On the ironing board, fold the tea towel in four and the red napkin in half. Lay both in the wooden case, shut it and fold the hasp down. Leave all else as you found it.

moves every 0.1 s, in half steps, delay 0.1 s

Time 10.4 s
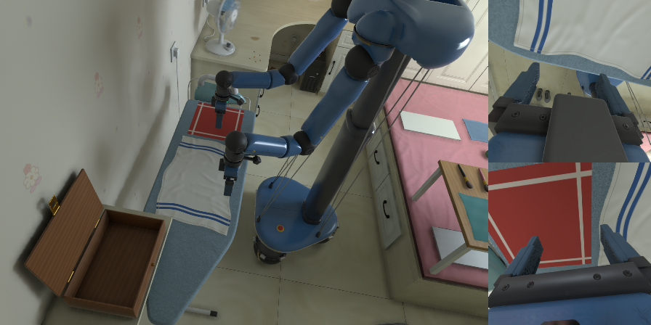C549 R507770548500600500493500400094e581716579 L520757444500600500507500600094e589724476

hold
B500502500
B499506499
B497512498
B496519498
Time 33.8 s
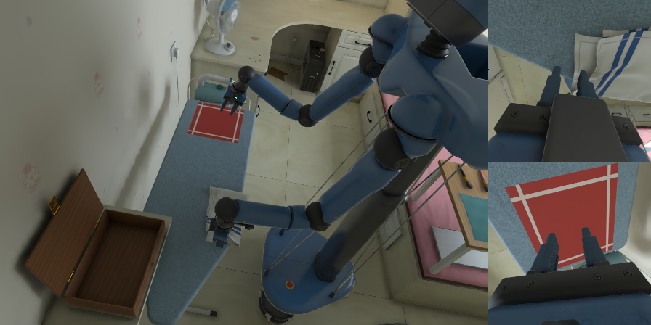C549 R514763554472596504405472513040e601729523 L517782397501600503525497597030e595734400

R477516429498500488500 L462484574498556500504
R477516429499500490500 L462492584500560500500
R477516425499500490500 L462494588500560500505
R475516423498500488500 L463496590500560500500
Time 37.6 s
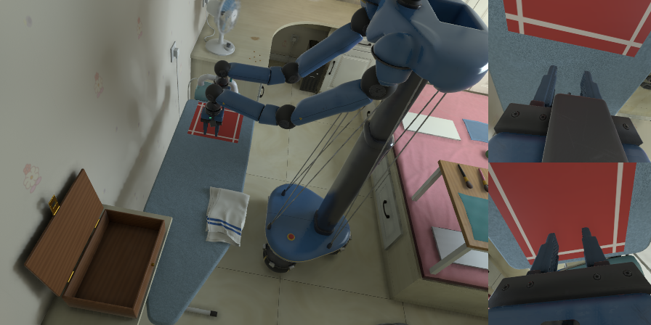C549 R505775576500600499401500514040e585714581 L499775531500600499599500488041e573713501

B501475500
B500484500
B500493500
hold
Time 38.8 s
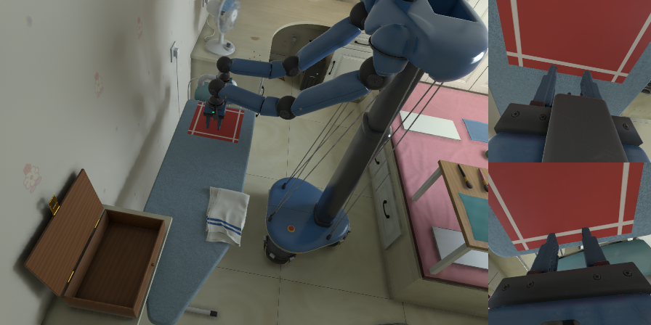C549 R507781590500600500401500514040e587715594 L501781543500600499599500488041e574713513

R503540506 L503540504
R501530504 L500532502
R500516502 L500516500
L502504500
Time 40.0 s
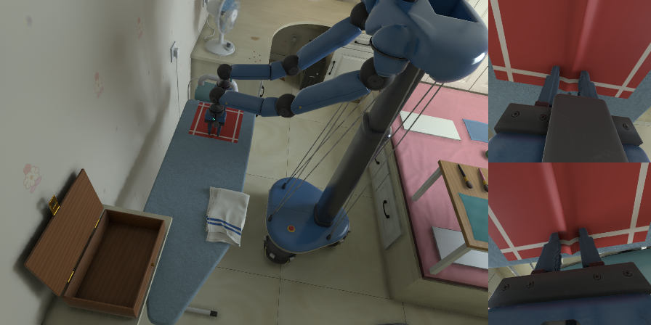C549 R508790591500600500401500513026e586714594 L502790544500600500599500487027e573711515

R498506500500500500492 L498504498500500500492
hold
R498508500500500500493 L498506500500500500492
hold
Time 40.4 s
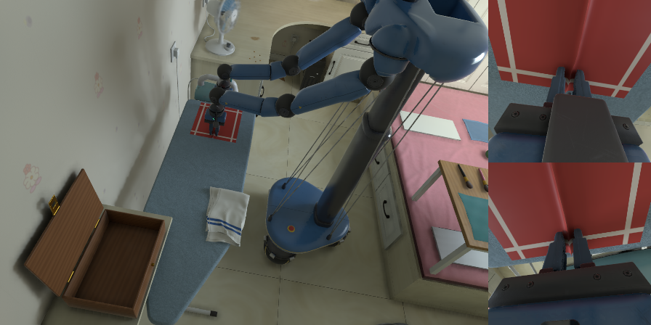C549 R508790591500600500401500513011e586714594 L502790544500600500599500487012e573711515

R500506500500500500496 L500504500500500500496
hold
R498506500500500500497 L498506500500500500497
R500508500
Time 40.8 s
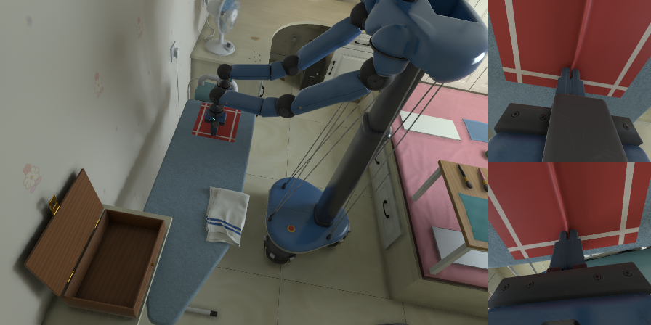C549 R508790591500600500401500513002e586714594 L502790544500600500599500487002e573711515

hold
hold
R500482498501500504500 L500480498501500504500
R501456496501500508500 L501454494501500510500
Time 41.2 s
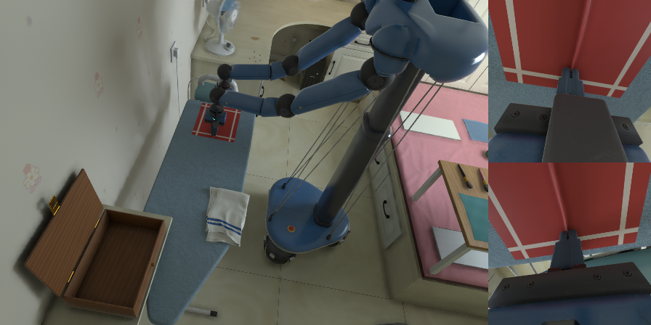C549 R508790591499600500401499513002e586714594 L502790544499600500599501487002e573711515

R503428493502500514500 L503428492502500514500
R508412489503500518500 L506410489503500518500
R511406480503500522500 L509404480501498522500
R510408470503500524500 L510406472501498524500
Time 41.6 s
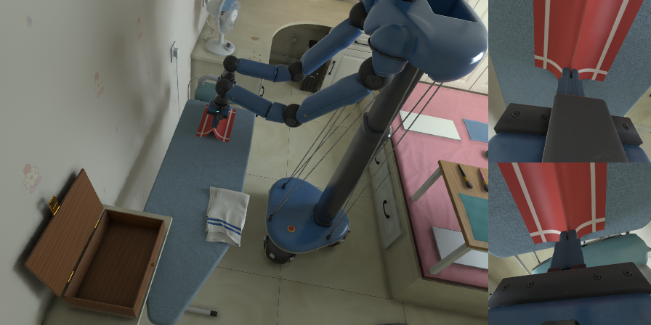C549 R509774589487599501402487513002e595721593 L502774542487599502598513487002e582720511

R512420460504500528500 L513420462504500528500
R520440455504500530500 L520440457504500530500
R541482462503500524500 L541482464503500524500
R561520475503502518500 L561520475501500518500
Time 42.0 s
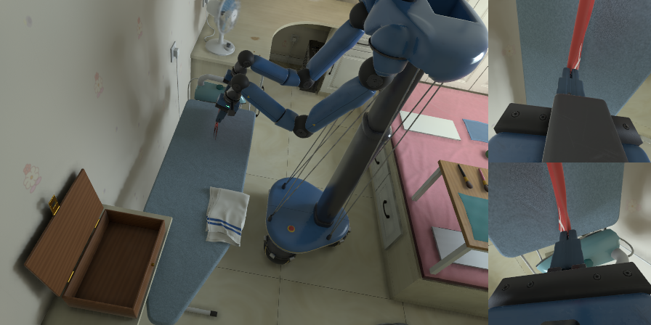C549 R513759581467594504406467512002e606728590 L507759534467594505594533488002e594728505

R571544486502500514500 L570542484500500514500
R571552490502500512500 L572550492502500512500
R569556490499500510500 L570554492502500512500
R565556490499500510500 L567556490502500512500
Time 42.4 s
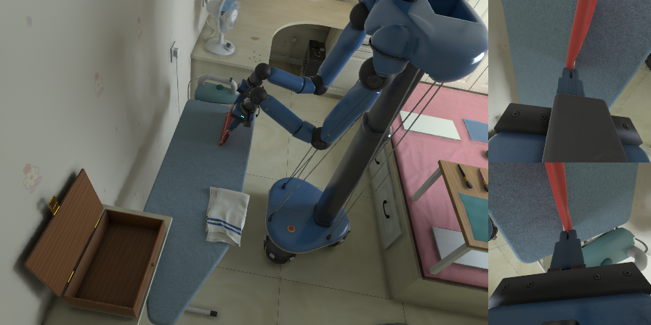C549 R528769577458590506410457512002e625735591 L522768531458590505590543489002e614736498

R563554491502500514500 L563556491502500512500
R560552493502500516500 L559552491502500514500
R558550494502500516500 L557550492502500516500
R555546492502500516500 L556546494502502516500
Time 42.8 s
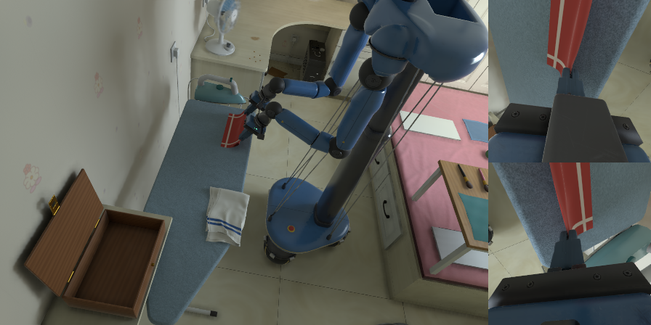C549 R542780575449586507415448512002e645738596 L536780529449586506585552489002e634738489

R551538492502500512500 L552540494502500512500
R547532493501500508500 L547530493501500508500
R542524494 L544524494501500506500
R536518495501500504520 L536518495501500504520
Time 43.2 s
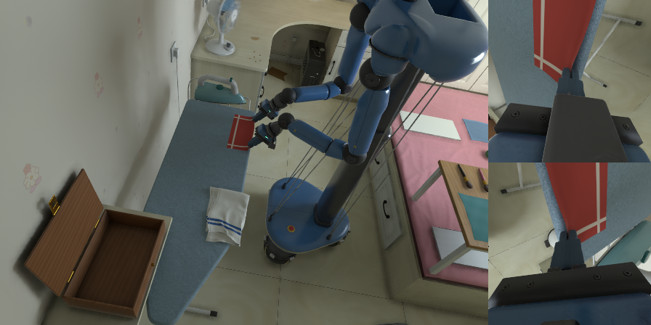C549 R553789574442581508420441511002e659737602 L547788527442581507580559490002e647736481

R522510497 L520510497
hold
hold
L500500500
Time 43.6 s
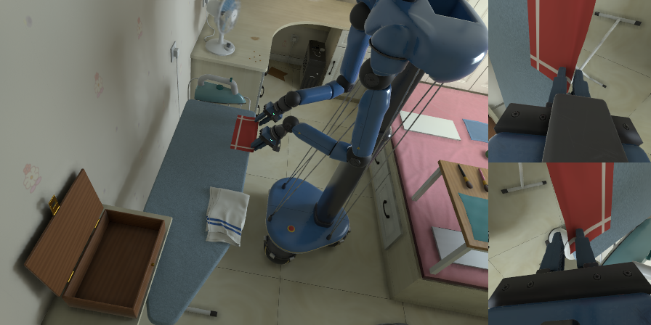C549 R557790573441580508421440511022e663736604 L551790527441580507579560490021e650735477

hold
hold
hold
R504496499501498506510 L506498499501500506510
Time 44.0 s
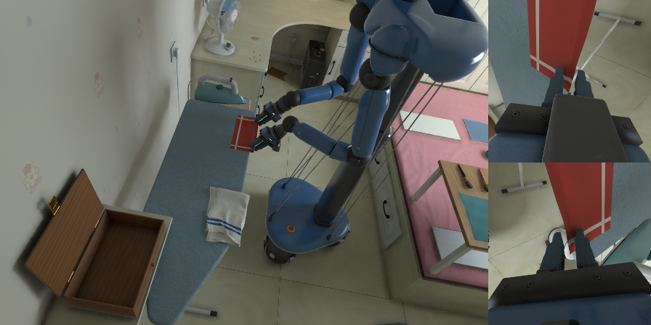C549 R557790573441580508421440511022e663736604 L551790527441580507580560490022e650735477

R510494499501498510525 L510496501502500512525
R516492498500500514500 L514494500502500514500
R518492497502500516532 L516492498502500516538
R516492500502500516500 L516492498502500516500
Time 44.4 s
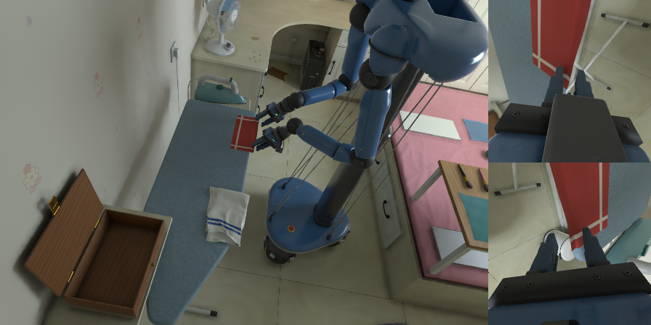C549 R559789573434575508426434510049e666735607 L553789527434575508574566490028e653734474

R514492498502500514510 L516492498502500514530
R510492499502500512500 L512494500502502512500
R508494499501500510500 L508496501501502510500
L504498499
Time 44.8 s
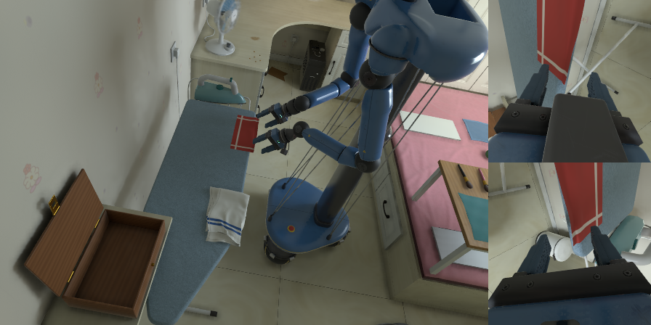C549 R562787573427568509433427509066e669734612 L556787527427568510567574491066e656732468

hold
hold
hold
R482508499500500500496 L482506501500498500496
R465514499500500500492 L464512503500498500492
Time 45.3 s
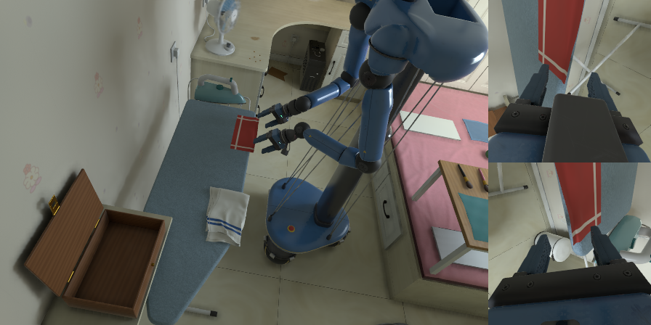C549 R562787573426567510434426508066e670734613 L556788526426567510566575491066e657732467

R460514502 L460514504
R464510501 L462510504
R468502503498500500495 L468500505500500500492
R474494502498500500492 L476492503500500500492
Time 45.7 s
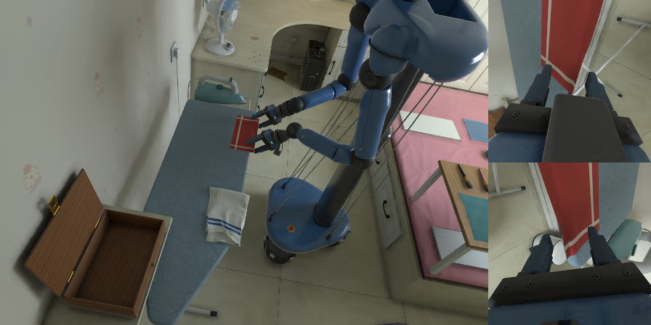C549 R554790573426567509434426509053e665735607 L547790527426567509566574492054e653734473

R486482502500500500493 L486482502500500500492
R498476502502500500492 L498478498500500500492
R506488499500500500492 L506488499500500500492
R512504498500500500492 L510504499500500500492
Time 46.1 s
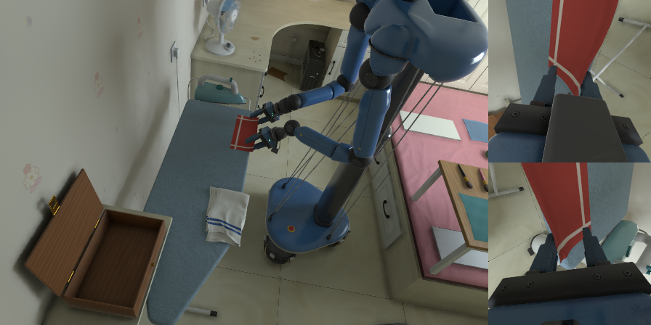C549 R551787573426567509434426509038e664736605 L545787528426567509566574492038e652735476

R512512498500500500492 L512512498500500500492
R512512498500500500492 L512512498500500500492
R510512499500500500492 L510510499500500500492
R508510499500500500492 L508510499500500500492
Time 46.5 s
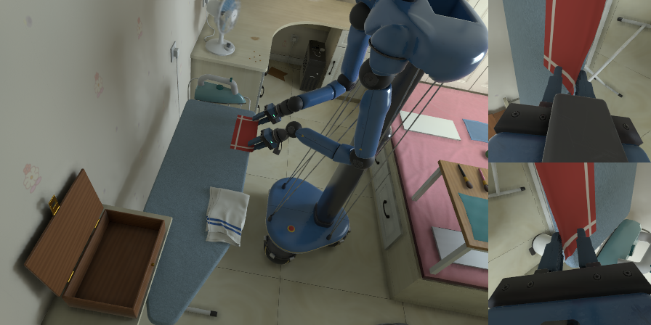C549 R554789573426567509434426509022e665736607 L547789527426567509566574491022e653734474

R506504499500500500491 L506506499500500500492
R502500500 L502502502500500500495
hold
R498500500500500500495 L500500500500500500495
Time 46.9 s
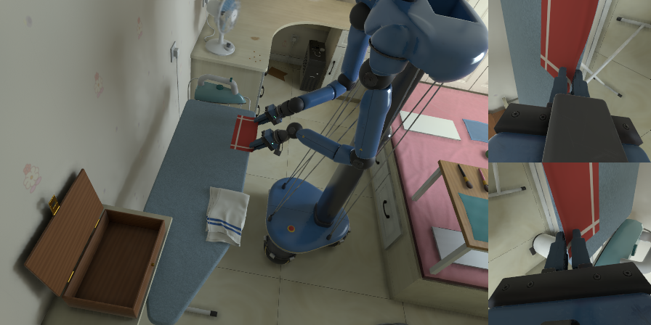C549 R555790573426567509434426509013e665735607 L548790527426567509566574492013e653734473

hold
R500500500500500500497 L500498500500500500497
hold
hold
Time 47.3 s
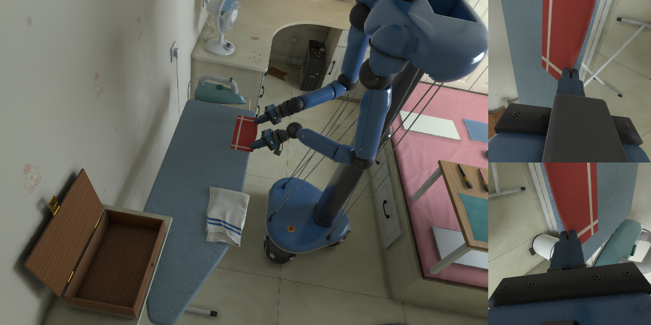C549 R554790573426567509434425509002e665735607 L548790527426567509566575492002e653734473

hold
R494478501500502498497 L490476499
R484450502 L480448501
R474430504 L472428504
R470418504 L468416505500502498500
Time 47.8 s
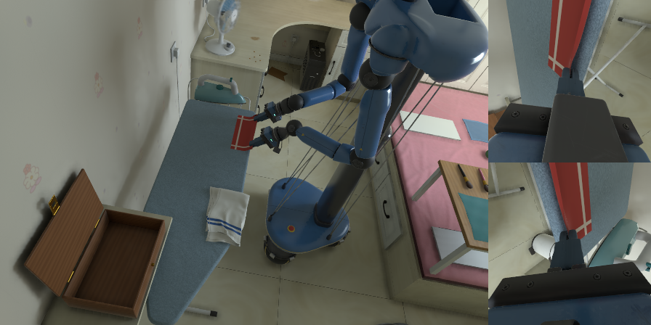C549 R552784573426567510434426509002e665736606 L546784527426567510566574491002e653734474

R466408505502500498500 L464406505
R462398505 L460398506
R458394506500500498500 L460396504500498498500
R456392504 L458394504
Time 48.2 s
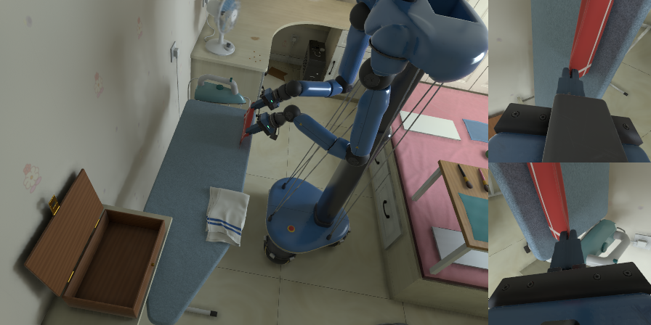C549 R545764574427568510433426509002e659737602 L539764529427568510567574491002e648736480

R458392504500502498500 L458392506500500498500
R460394506499502496500 L458394506500500498500
R462402505 L460402504500500498500
R466412505 L466412503500500498500
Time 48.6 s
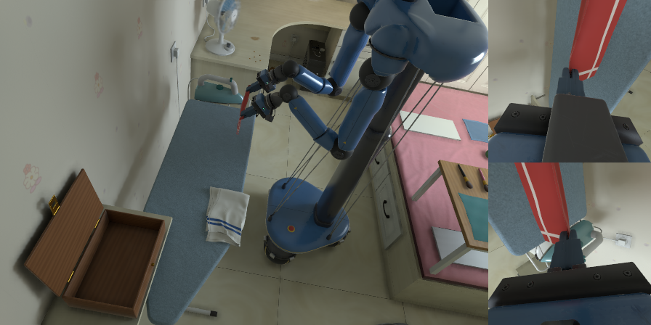C549 R536740575428569510431428510002e644738595 L530740530428569510568573491002e633738489

R472430504 L474430504
R480450503500500498500 L482448503
R490474501 L490472501
R498490500
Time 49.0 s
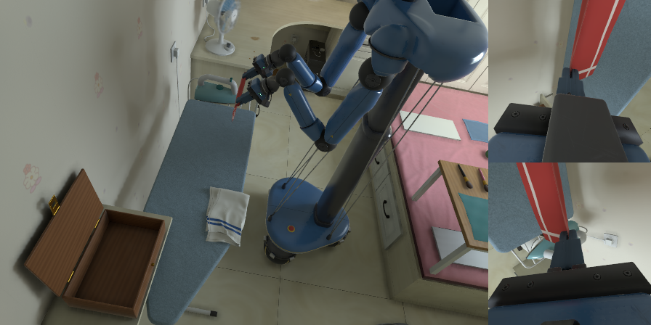C549 R530725576429570510431429510002e629736590 L524725530429570510569572491002e619737497

hold
hold
hold
hold
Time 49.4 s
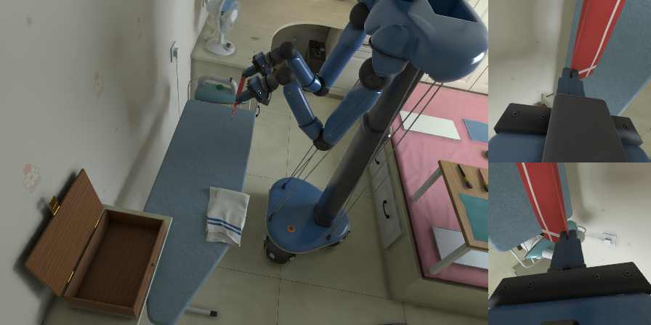C549 R530724576429570510431429510002e628735590 L523724530429569510569572491002e618736497

hold
hold
R502500500 L502498500
B500503500
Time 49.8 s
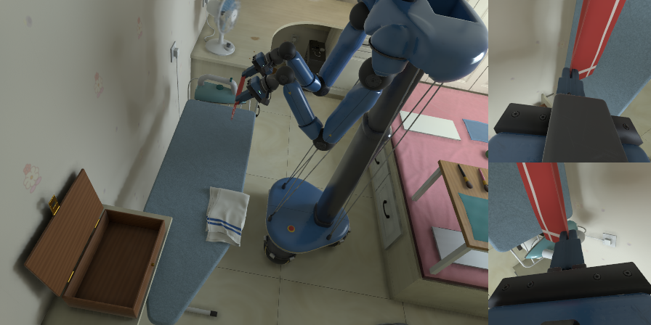C549 R529724576429570510431429510002e628736590 L523724530429569510569572491002e618736497

B501507500
B501512500
B501517500
B502522501
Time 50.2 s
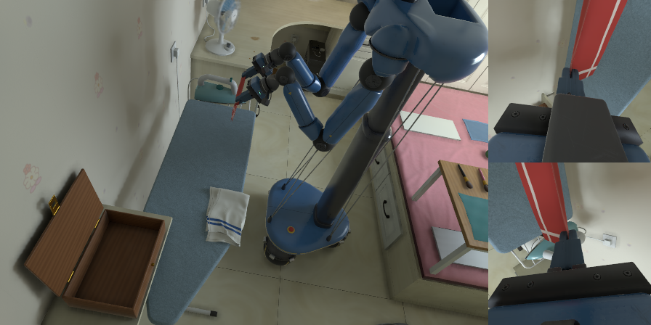C549 R529724574429570509431429510002e627736587 L523723528429569510569572491002e617736495

B503526501
B503530500
B503534500
B503538501
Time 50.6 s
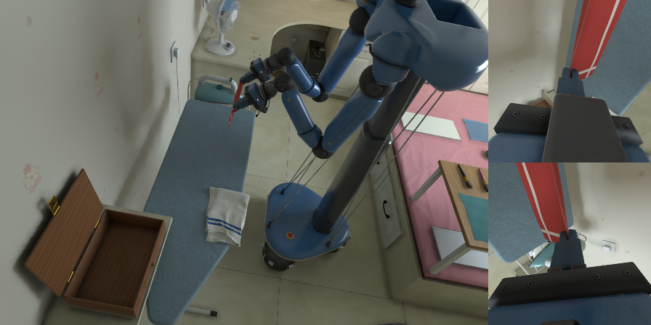C549 R526724562429570509431429510002e625736576 L520724517429569510569572491002e615736484

L500500498 B503542501
B504546501
B505549501
B505552501
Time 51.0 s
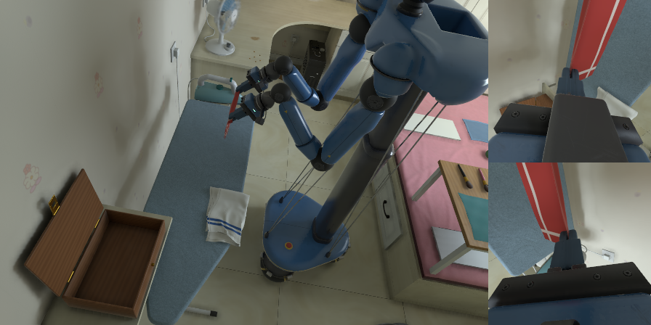C549 R523724544429570509431429510002e620736558 L516724499429569509569572491002e611736466

B505554500
B505557500
B505559501
B505561501
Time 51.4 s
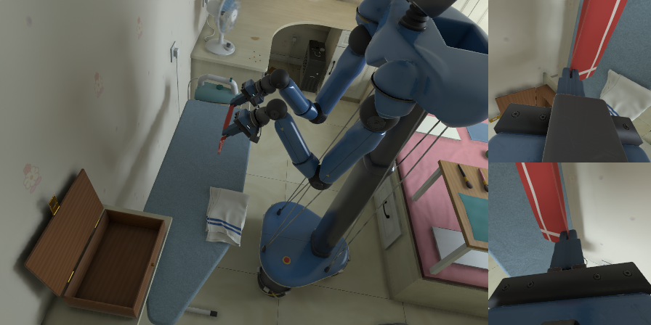C549 R517724520429570509430429509002e615736535 L511724475429569509569572491002e605736442

B505563501
B506565501
B506566501
B506566501
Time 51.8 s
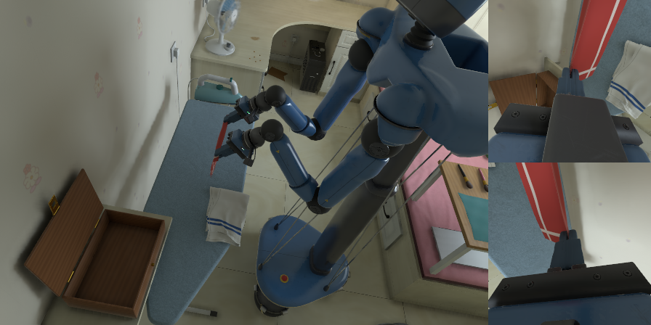C549 R511724492429570509431429509002e609736507 L505724447429569509569572491002e600736415

B506566501
B506566501
B505565501
B505565502
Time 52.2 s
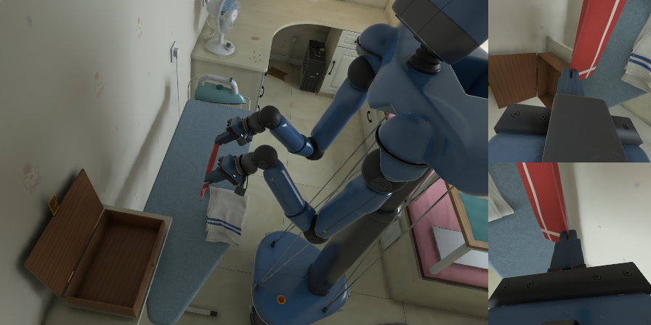C549 R504724463429570509430429509002e602736478 L498724418429569509569572492002e593736386

B506564502
B506562501
B505561500
B505559501
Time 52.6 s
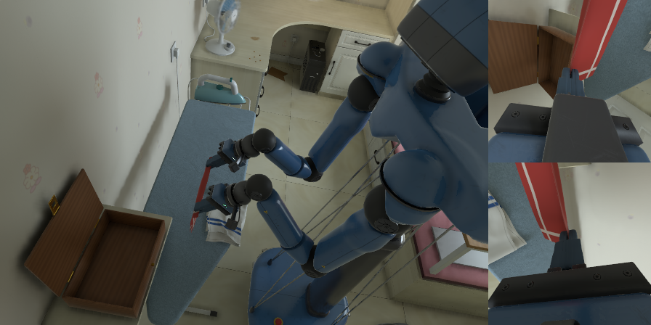C549 R498724434429570509430429509002e596736450 L493724389429569509569572492002e588736358

B505556501
B505553501
B504551501
B504548501
